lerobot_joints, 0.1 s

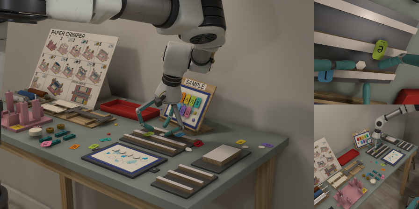R joints 81 15 -115 57 -69 50 137, 636 52 -4, 6 29 -96, 19 94 29, 46, tips 0 -29 168, 26 15 168, -25 15 168. Torso joints 453. Base. Camera -344 -830 510, 71 64 -29, 67 -74 0
{"j1.pos": 81.5, "j2.pos": 14.6, "j3.pos": -114.8, "j4.pos": 56.7, "j5.pos": -69.3, "j6.pos": 49.6, "j7.pos": 136.5, "grip.pos": 26, "thumb_x.pos": 0.0, "thumb_y.pos": -29.4, "thumb_z.pos": 167.8, "index_x.pos": 25.6, "index_y.pos": 14.7, "index_z.pos": 167.6, "middle_x.pos": -25.5, "middle_y.pos": 14.7, "middle_z.pos": 167.5, "t1.pos": 453.3, "forward.pos": 0.0, "left.pos": 0.0, "turn_left.pos": 0.0}

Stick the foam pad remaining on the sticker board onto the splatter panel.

{"j1.pos": 81.2, "j2.pos": 13.2, "j3.pos": -114.8, "j4.pos": 55.7, "j5.pos": -69.3, "j6.pos": 49.5, "j7.pos": 137.1, "grip.pos": 26, "thumb_x.pos": 0.0, "thumb_y.pos": -28.7, "thumb_z.pos": 167.7, "index_x.pos": 25.7, "index_y.pos": 14.7, "index_z.pos": 167.5, "middle_x.pos": -25.3, "middle_y.pos": 14.2, "middle_z.pos": 167.4, "t1.pos": 453.3, "forward.pos": 0.0, "left.pos": 0.0, "turn_left.pos": 0.0}
